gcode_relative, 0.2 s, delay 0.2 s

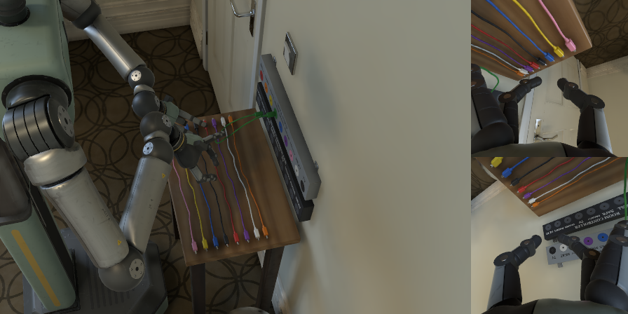R 443 -125 257, 60 -13 -79, 36 93 12, 26, tips 0 -23 144, 23 101 131, 0 21 146, -23 102 129. L 393 191 107, 40 38 -83, -70 71 -2, 25, tips 0 22 145, 23 -102 129, 0 -20 147, -23 -102 129. Base. Camera 241 -971 1551, 17 55 -82, 97 -24 4

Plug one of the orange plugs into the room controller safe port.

T1 G91 G1 X-25.8 Y-24.1 Z-20.1 A-0.3 B1.7 C-6.5 S25.7
T2 G91 G1 X41.5 Y-0.3 Z-18.4 A0.7 B0.0 C3.3 S25.2
